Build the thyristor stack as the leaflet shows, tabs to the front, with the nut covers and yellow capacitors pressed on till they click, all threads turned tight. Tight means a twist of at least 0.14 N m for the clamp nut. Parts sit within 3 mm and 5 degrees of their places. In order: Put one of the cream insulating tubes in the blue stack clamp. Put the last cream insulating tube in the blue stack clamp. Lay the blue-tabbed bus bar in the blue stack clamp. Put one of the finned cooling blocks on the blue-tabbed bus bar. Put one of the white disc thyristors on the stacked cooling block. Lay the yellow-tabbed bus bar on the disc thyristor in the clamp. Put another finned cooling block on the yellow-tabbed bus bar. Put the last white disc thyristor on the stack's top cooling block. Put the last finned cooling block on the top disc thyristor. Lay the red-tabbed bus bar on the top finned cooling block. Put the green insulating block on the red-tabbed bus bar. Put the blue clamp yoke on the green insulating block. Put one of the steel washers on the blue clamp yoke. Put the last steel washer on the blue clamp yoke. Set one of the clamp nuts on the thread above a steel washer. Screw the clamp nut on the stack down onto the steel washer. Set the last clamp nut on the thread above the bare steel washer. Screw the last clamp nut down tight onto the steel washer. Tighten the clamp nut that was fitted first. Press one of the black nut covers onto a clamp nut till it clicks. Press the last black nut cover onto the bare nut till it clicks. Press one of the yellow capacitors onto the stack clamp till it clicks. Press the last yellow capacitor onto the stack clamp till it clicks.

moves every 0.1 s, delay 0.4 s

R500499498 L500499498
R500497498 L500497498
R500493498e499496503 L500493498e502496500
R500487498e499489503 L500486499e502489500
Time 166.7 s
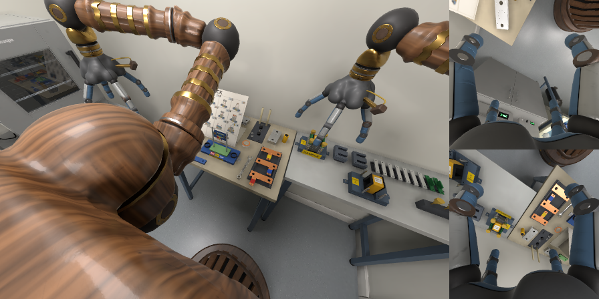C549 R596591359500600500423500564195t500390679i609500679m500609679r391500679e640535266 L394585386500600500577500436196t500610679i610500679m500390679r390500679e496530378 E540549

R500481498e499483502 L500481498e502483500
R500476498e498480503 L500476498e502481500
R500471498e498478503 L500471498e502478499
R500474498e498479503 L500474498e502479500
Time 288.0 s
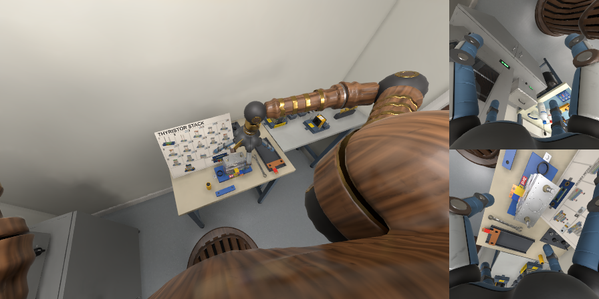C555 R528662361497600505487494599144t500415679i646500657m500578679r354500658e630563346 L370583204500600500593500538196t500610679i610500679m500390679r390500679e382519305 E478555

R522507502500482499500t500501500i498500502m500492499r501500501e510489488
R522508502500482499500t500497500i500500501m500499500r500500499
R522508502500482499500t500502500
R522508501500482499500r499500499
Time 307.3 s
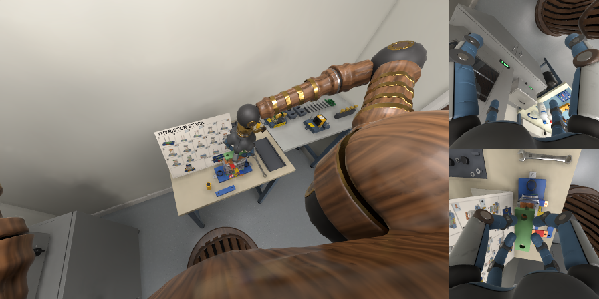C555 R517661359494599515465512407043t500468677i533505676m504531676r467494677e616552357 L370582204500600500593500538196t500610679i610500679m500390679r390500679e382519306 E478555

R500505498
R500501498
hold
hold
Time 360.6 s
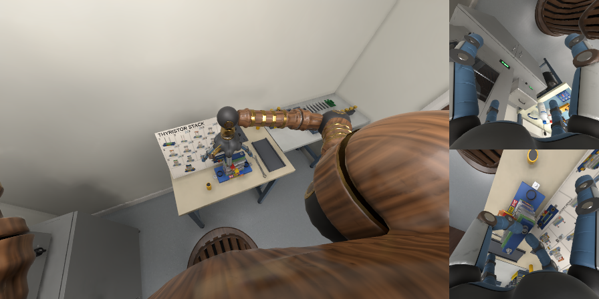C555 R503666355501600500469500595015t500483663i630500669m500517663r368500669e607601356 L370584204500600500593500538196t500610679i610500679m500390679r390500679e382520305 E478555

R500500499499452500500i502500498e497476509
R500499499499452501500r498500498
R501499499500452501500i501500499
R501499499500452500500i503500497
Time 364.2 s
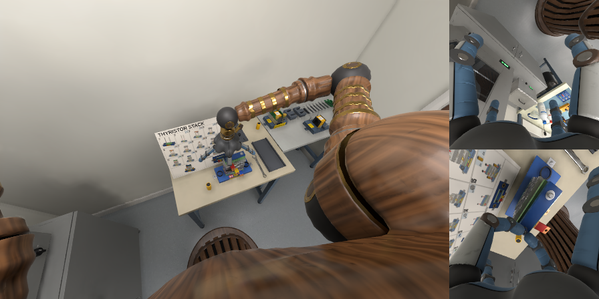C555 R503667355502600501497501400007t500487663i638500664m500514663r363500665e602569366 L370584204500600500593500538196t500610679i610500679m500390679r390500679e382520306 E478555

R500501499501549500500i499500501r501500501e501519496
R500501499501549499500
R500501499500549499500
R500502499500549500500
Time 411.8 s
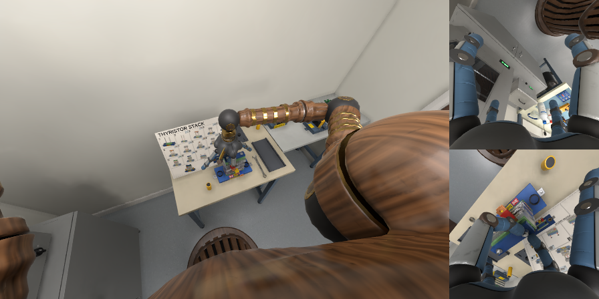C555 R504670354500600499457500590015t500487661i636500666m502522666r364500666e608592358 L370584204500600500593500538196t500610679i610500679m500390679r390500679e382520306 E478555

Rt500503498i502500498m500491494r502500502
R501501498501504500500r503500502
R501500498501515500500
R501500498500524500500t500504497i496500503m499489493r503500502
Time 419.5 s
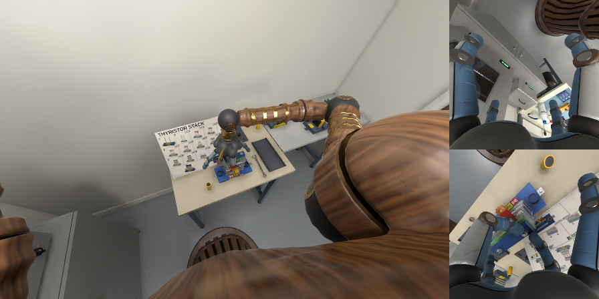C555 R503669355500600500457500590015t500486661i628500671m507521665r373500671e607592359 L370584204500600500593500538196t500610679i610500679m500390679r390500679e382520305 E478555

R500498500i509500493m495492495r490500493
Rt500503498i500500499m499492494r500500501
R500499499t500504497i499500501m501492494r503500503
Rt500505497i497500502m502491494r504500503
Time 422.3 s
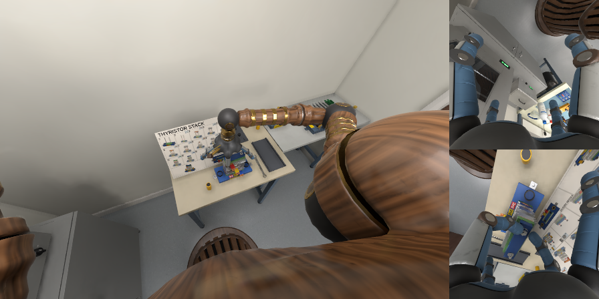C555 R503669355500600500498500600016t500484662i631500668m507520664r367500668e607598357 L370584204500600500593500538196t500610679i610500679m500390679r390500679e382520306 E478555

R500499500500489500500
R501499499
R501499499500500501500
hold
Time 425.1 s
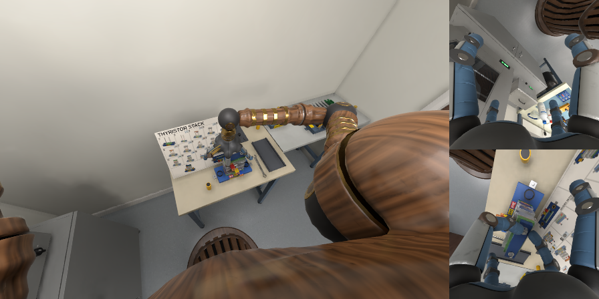C555 R504668355500600501499499600013t500485663i616500677m508518665r377500675e608597357 L370584204500600500593500538196t500610679i610500679m500390679r390500679e382520305 E478555

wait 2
Rt501518484m492466467r494500497
Rt500508494m496484488r498500499
Rt500499500m500501500r501500500
hold
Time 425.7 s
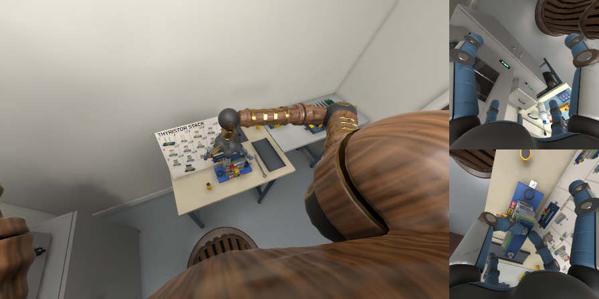C555 R504668355500600501499499600013t500485663i616500677m508518666r377500675e608597357 L370584204500600500593500538196t500610679i610500679m500390679r390500679e382519305 E478555

Rt500498500m500502500r502500501
Rt500498500m500502500
Ri505500497m499502500r495500498
hold
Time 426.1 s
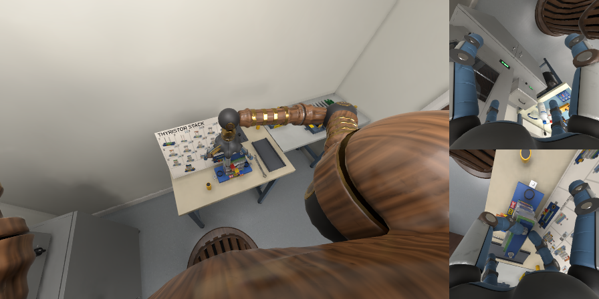C555 R504668355500600501499499600014t500484663i616500677m508518666r377500675e608597357 L370584204500600500593500538196t500610679i610500679m500390679r390500679e382519305 E478555

Ri514500492m496499499r489500492
Ri515500491m495498498r492500494
Ri519500488m495497498r486500490
Ri514500491m496498498
Rt500499500i511500492m498500499
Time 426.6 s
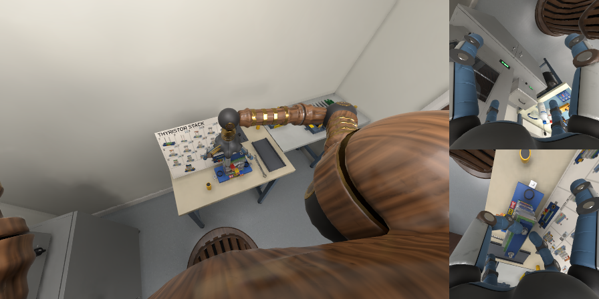C555 R503668355500600501499499600018t500483663i620500674m507520665r373500672e608597357 L370584204500600500593500538196t500610679i610500679m500390679r390500679e382520305 E478555

R500488499499501500500i506500495r495500496
R499472499r495500496
R500458499500502500500i502500498r495500496
R503451499499504499500r495500496e499475509
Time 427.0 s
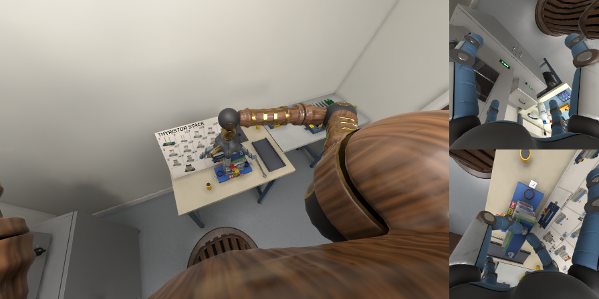C555 R504668355500600501499499600016t500482663i641500662m501518663r363500665e608597357 L370584204500600500593500538196t500610679i610500679m500390679r390500679e382519305 E478555

R516453502498509499500r496500496e511474501
R531461507497513499500e525478489
R543473511496514498500e537467482
R549483514496514498500e541465476
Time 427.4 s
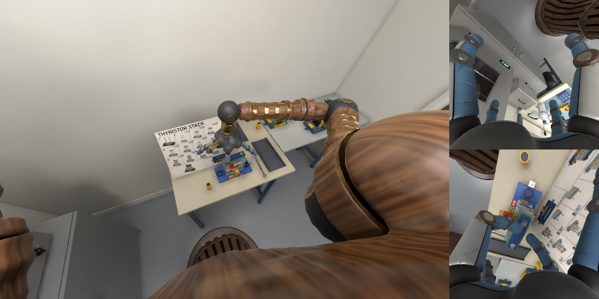C555 R504655355500600500502500600017t500482663i645500658m501519663r358500661e607590359 L370584204500600500593500538196t500610679i610500679m500390679r390500679e382520305 E478555

R551492519496515497500e537479473
R549499524496515497500e531493473
R543506530497514497500
R537511534497514496500
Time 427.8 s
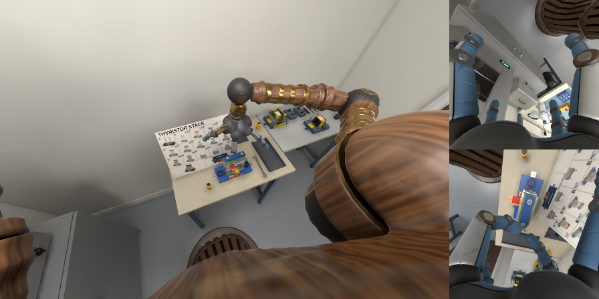C555 R517640359501600495520504598017t500482663i646500657m501519663r355500658e623577352 L370583204500600500593500538196t500610679i610500679m500390679r390500679e382519305 E478555

R529516539497515496500
R520521543498515496500
R510525545499514496500e484507515
R503528544499514495500e476508522
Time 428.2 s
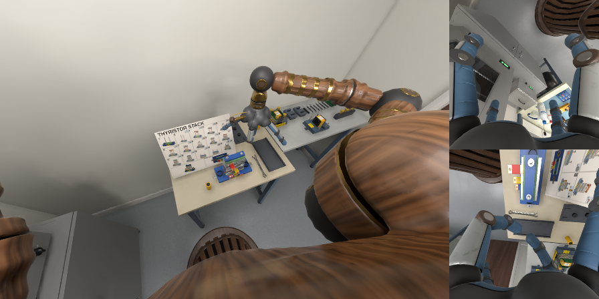C555 R537641371503599489541509591017t500482663i646500657m501519663r354500658e633576342 L370583204500600500593500538196t500610679i610500679m500390679r390500679e382520306 E478555

R495530543499514495500e470510526
R488532540499514496500e466512527
R482533537499514495500
R478536533499514495500
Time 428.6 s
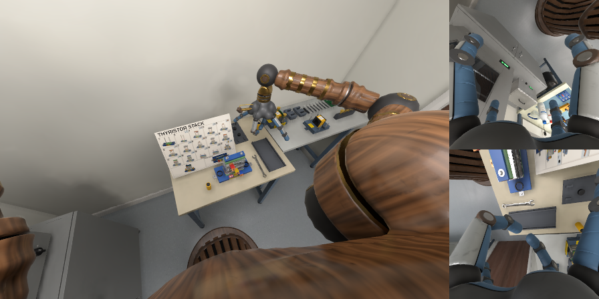C555 R545651389505598483561510579017t500482663i646500657m501519663r354500658e628579346 L370583204500600500593500538196t500610679i610500679m500390679r390500679e382520306 E478555

R475539529500513495500
R475541525500513495500
R477543520500513495500e456519518
R481546515500513495500
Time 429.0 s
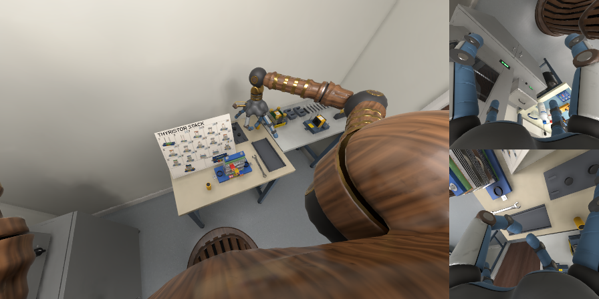C555 R540665406508597477577509563017t500482663i646500657m501519663r354500658e612586357 L370583204500600500593500538196t500610679i610500679m500390679r390500679e382519305 E478555

R488540508500511495500
R493530502501508497500
R497516499501504498500
R499505499
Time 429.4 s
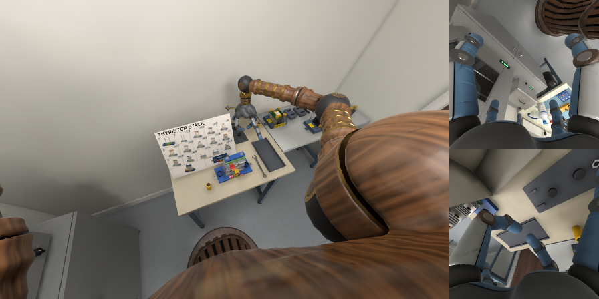C555 R532684417510596472589504546017t500482663i646500657m501519663r354500658e595595364 L370583204500600500593500538196t500610679i610500679m500390679r390500679e382519305 E478555

R499500499
hold
hold
hold
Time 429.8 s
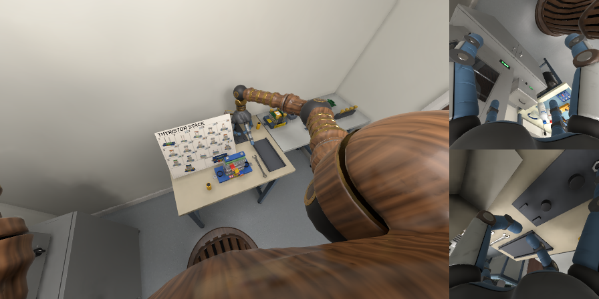C555 R529695418511595470593500536017t500482663i646500657m501519663r354500658e589599364 L370583203500600500593500538196t500610679i610500679m500390679r390500679e382519305 E478555

hold
R499499498
hold
hold
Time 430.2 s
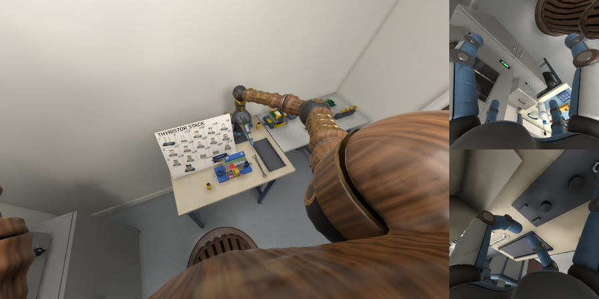C555 R529695419512595471593500536017t500482663i646500657m501519663r354500658e589600364 L370583204500600500593500538196t500610679i610500679m500390679r390500679e382519305 E478555

hold
R500503500
R500508500
R500510499
R502508499e496501500
R507504498
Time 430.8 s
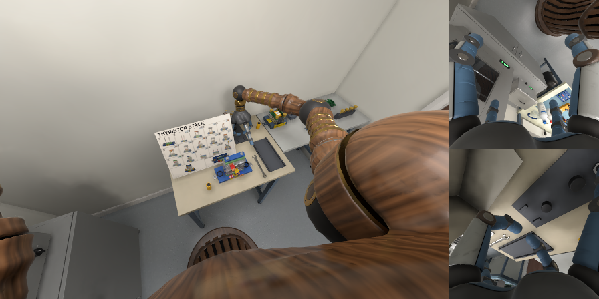C555 R529695418512595471593500536017t500482663i646500657m501519663r354500658e589600364 L370583204500600500593500538196t500610679i610500679m500390679r390500679e382519305 E478555

R512500497i499500502
R515500496
R515500496i499500502
R515499497500500500500
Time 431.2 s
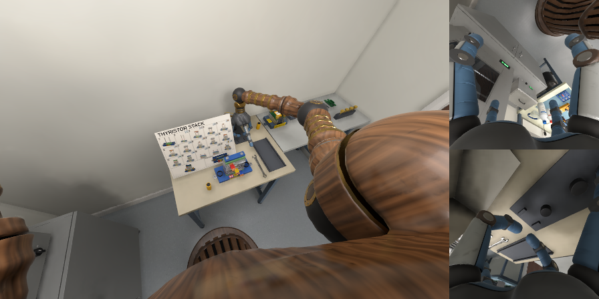C555 R529699419512595471593500537017t500482663i646500657m501519663r354500658e589601364 L370583204500600500593500538196t500610679i610500679m500390679r390500679e382519305 E478555

R515499497i499500500
R515499496i501500499
R513500496
R508500497
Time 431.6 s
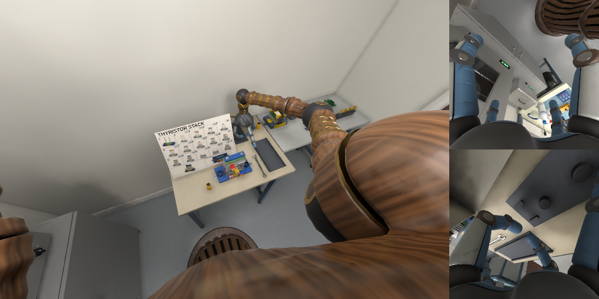C555 R535699418511595472593500537017t500482663i647500657m501519663r354500658e594601362 L370584204500600500593500538196t500610679i610500679m500390679r390500679e382519305 E478555

Ri503501497
Ri501501499
hold
R500498499t500501499i499500500m499499499
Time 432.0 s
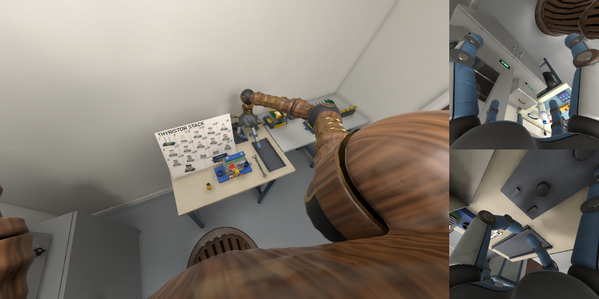C555 R541699417511595472593500537017t500482663i646500658m501519663r354500658e598601360 L370583204500600500593500538196t500610679i610500679m500390679r390500679e382519305 E478555

R500494499t500501500i501500499m499499500
R500489499500499500500i503499497e499493503
R499484500500495502500i504499496e501490503
R499482503501489504500i503500497e501490504
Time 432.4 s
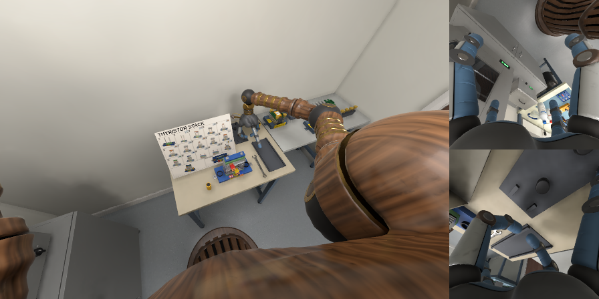C555 R541699417511595472593500537017t500482663i646500658m501519663r354500658e598601360 L370584204500600500593500538196t500610679i610500679m500390679r390500679e382519305 E478555

R497485508501485505500
R495489512501484506500
R493493514502483506500
R492495515502483506500
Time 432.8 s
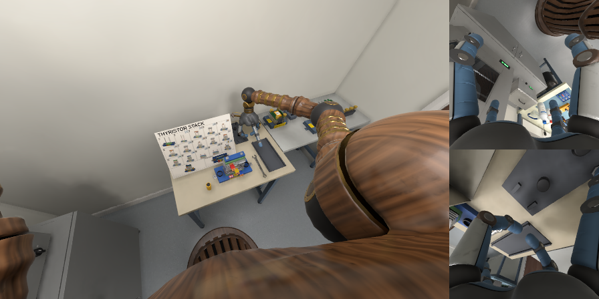C555 R541694417511596473591502542016t500482663i645500659m500518663r354500658e600598360 L370583204500600500593500538196t500610679i610500679m500390679r390500679e382519305 E478555

R493496516502483505500
R494498515503483505500e489495507
R493499515503483505500
R493499515503483504500
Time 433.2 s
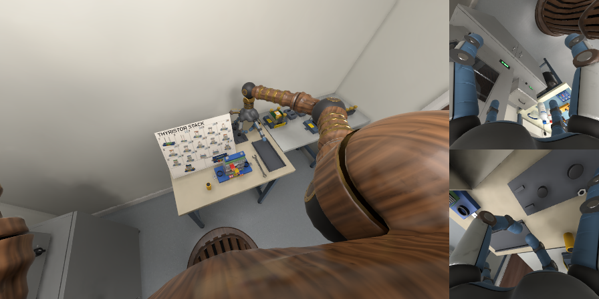C555 R539690423509597477577508563015t500482663i644500659m500518663r354500658e598596362 L370583204500600500593500538196t500610679i610500679m500390679r390500679e382519305 E478555

R493499516503483504500
R494500516503483504500
R493501515503482504500
R493502515504482504500
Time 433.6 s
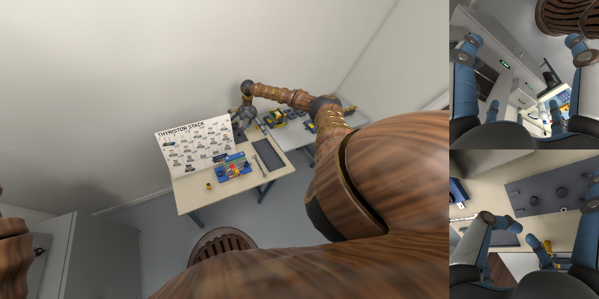C555 R535690431507598482557511581015t500483663i644500659m500518663r354500658e594594364 L370584204500600500593500538196t500610679i610500679m500390679r390500679e382519305 E478555

R494502515504483503500
R493503514503483503500e485499506
R493506514503483503500e484499506
R494507514504483503500
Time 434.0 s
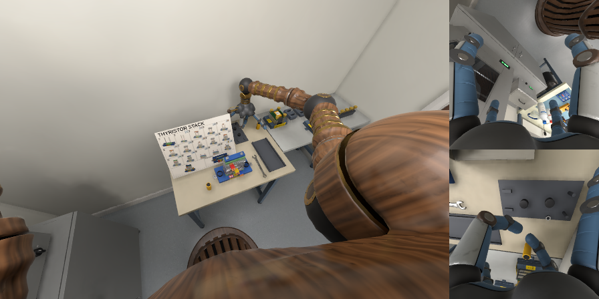C555 R533691438505599487532510594015t500483663i644500659m500518663r354500658e590595366 L370584204500600500593500538196t500610679i610500679m500390679r390500679e382519305 E478555

R495509512504482502500
R496512510504482502500
R497514506504483502500
R498514502504485502500
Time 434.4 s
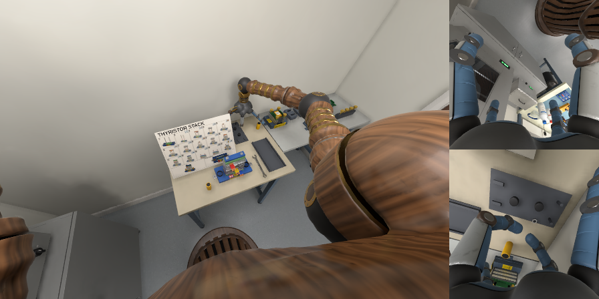C555 R529693445502600492506507600015t500483663i644500659m500518663r354500658e585594368 L370583204500600500593500538196t500610679i610500679m500390679r390500679e382519305 E478555

R499508500503491501500
R500502499
hold
hold
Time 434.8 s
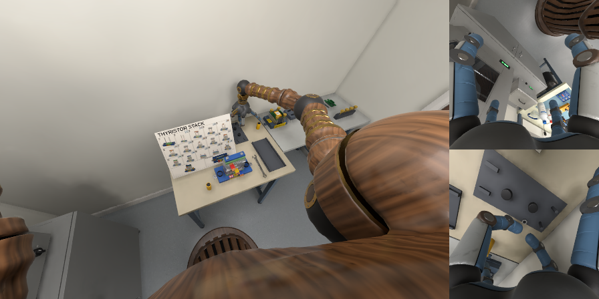C555 R528699449501600498479502598015t500483663i644500659m500518663r354500658e583598367 L370583203500600500593500538196t500610679i610500679m500390679r390500679e382519305 E478555

R501501498500499500500
R502505498500497500500
R502514498500497500500
R501521498500498500500e487510500
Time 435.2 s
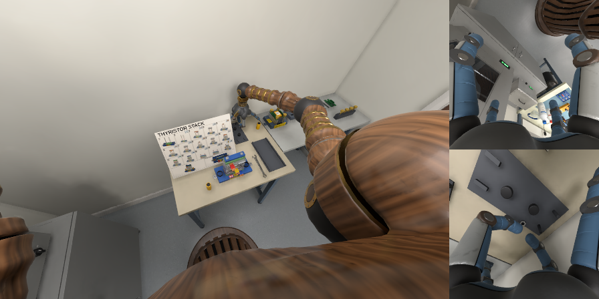C555 R528701450500600500474500597015t500483663i644500659m500518663r354500658e584598367 L370583203500600500593500538196t500610679i610500679m500390679r390500679e382519305 E478555

R500518499e487507500
R500511499
R500505498
hold
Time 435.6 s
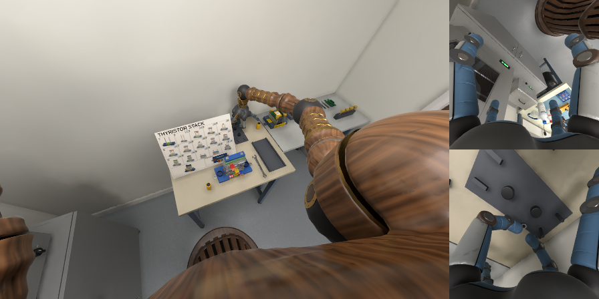C555 R528707449500600499471501596015t500483663i644500659m500518663r354500658e581601366 L370583204500600500593500538196t500610679i610500679m500390679r390500679e382519305 E478555

hold
hold
Rt500503500i502500498m500497500
Rt500505500m500495500
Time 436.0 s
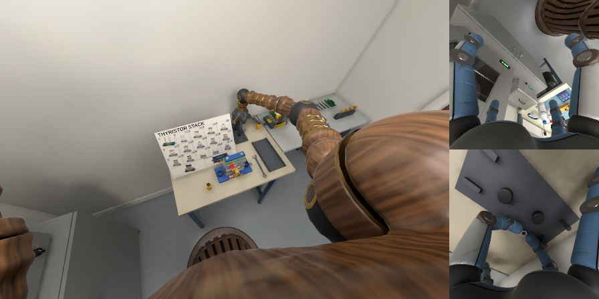C555 R528710449500600499471501596015t500483663i644500659m500518663r354500658e580603366 L370584203500600500593500538196t500610679i610500679m500390679r390500679e382519305 E478555

Rt500505500m500495500
Rm500498500
Rt500501498i502500498m501497497r501500501
Rt500502497i498500501m501495495r506500505
Ri496500504r508500506
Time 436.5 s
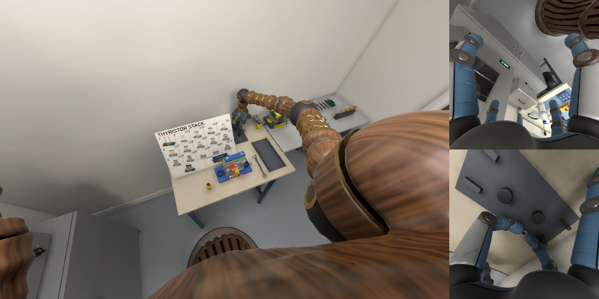C555 R528710450500600500471500596009t500486663i643500660m500515663r354500658e580603366 L370583204500600500593500538196t500610679i610500679m500390679r390500679e382519305 E478555

Rt500504498i495500504m500495497r508500506
Ri497500502m500496498r508500506
Ri497500502r507500505
Rt500503498i495500503r507500505
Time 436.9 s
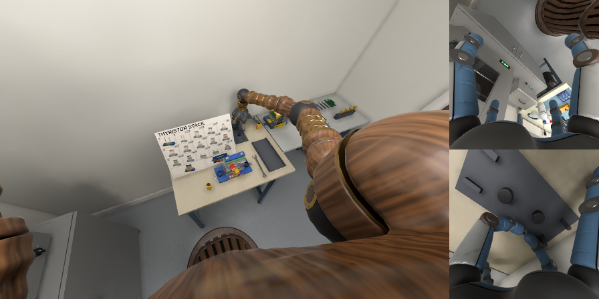C555 R528710450500600500471500596007t500487662i640500663m500514662r358500660e580603366 L370583204500600500593500538196t500610679i610500679m500390679r390500679e382519305 E478555

R500499499i494500504m500495497r507500505
R500493499i492500505m500494497r508500505
R500485499i492500505r508500505
R501472499i492500505r508500504
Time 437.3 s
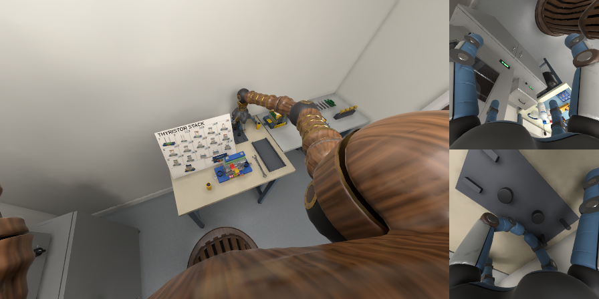C555 R528710450500600500471500596006t500487662i635500667m500514662r367500667e580603366 L370584204500600500593500538196t500610679i610500679m500390679r390500679e382519305 E478555

R502462498500499500500i493500504r507500504
R505461496500497500500e514480502
R510468491500495500500r505500502e518482499
R522474481500490500500i498500501r503500501e531486492
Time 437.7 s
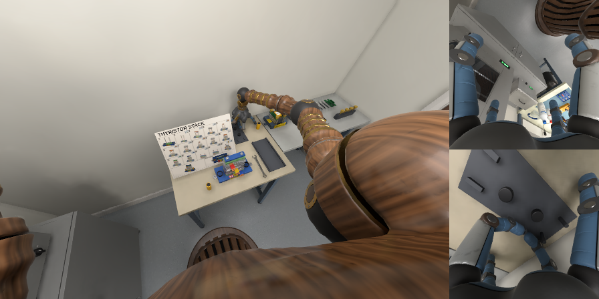C555 R528706449500600500471500596006t500487662i626500672m500513663r376500673e583600366 L370583203500600500593500538196t500610679i610500679m500390679r390500679e382519305 E478555

R532479471499485500500e543489483
R537481464499483500500e547489479
R536481461499483500500e545489477
R531482457499483500500e543487475
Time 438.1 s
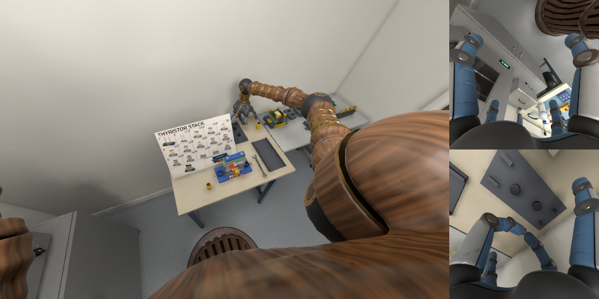C555 R532691447500600501465499594006t500487662i621500675m500513663r383500677e595592365 L370584203500600500593500538196t500610679i610500679m500390679r390500679e382519305 E478555

R526482454498483500500e539488474
R520480452498483500500e535488474
R513480450499483500500e531487475
R505480449499482500500e526485478
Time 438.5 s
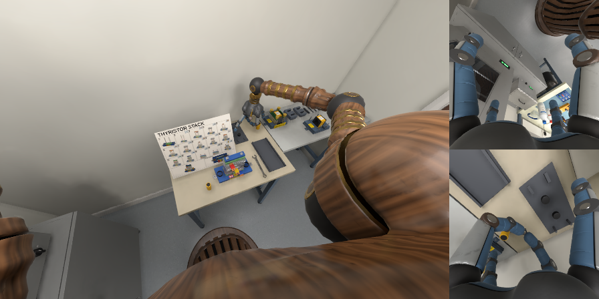C555 R546683432500600501443499582006t500487662i620500676m500513663r384500677e616586354 L370583203500600500593500538196t500610679i610500679m500390679r390500679e381519305 E478555

R498480448498482500500e521484482
R492481448498483500500e515487486
R487482449499483500500e510488490
R481482451499483500500
